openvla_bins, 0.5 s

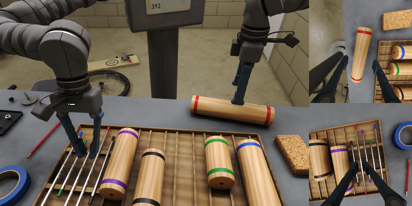R -165 118 493, 2 90 43, -99 -4 12, 13. L 252 -38 602, 4 77 64, -31 62 -72, 82. Camera 475, -5 -77 -63

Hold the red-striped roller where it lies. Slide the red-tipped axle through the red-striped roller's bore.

129 156 142 128 128 128 27 130 160 155 126 126 127 156
